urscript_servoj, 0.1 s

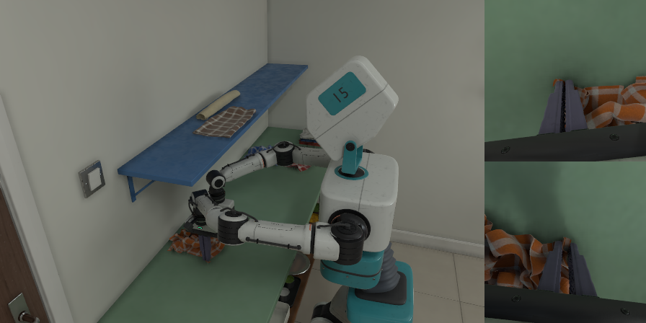R joints 87 11 -99 58 93 -80 -43, 576 -83 15, 0 0 -100, -100 1 0, 11. L joints 91 8 -106 58 99 -78 -42, 566 64 15, -1 0 -100, 100 -1 -1, 3. Torso joints 294. Base. Camera -14 1103 999, 33 -83 -44, -93 -35 -4
servoj([1.5242, 0.1982, -1.7334, 1.0045, 1.6255, -1.3976, -0.7567]) # right
rq_move(233) # right
servoj([1.5808, 0.1481, -1.8477, 1.0088, 1.7333, -1.3539, -0.7389]) # left
rq_move(249) # left
set_torso([0.294])
set_base([0.000, 0.000, 0.0000])

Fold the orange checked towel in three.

servoj([1.5132, 0.1871, -1.7342, 0.9742, 1.6230, -1.3913, -0.7750]) # right
rq_move(243) # right
servoj([1.5685, 0.1374, -1.8499, 0.9782, 1.7273, -1.3456, -0.7552]) # left
rq_move(243) # left
set_base([0.000, 0.000, 0.0001])
